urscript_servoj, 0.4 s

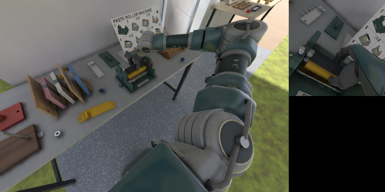R joints 111 74 -123 107 -114 47 -136, 548 -329 99, 0 -1 -100, 100 1 0, 43, tips 15 18 125, 24 76 126, 7 76 125, -10 41 60, -22 40 54. Torso joints 635. Base. Head -39 57. Camera 106 -47 545, 43 -35 -84, -63 -77 0
servoj([1.9440, 1.2884, -2.1408, 1.8729, -1.9839, 0.8250, -2.3799])
rq_move(140)
set_thumb([0.015, 0.018, 0.125])
set_index([0.024, 0.076, 0.126])
set_middle([0.007, 0.076, 0.125])
set_ring([-0.010, 0.041, 0.060])
set_little([-0.022, 0.040, 0.054])
set_torso([0.635])
set_base([0.000, 0.000, 0.0000])
set_head([-0.6854, 0.9886])

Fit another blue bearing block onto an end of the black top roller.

servoj([1.9512, 1.2892, -2.1358, 1.8770, -1.9770, 0.8363, -2.3830])
rq_move(138)
set_thumb([0.015, 0.017, 0.125])
set_index([0.024, 0.077, 0.126])
set_ring([-0.010, 0.039, 0.065])
set_little([-0.021, 0.039, 0.060])
set_base([0.000, 0.000, 0.0001])
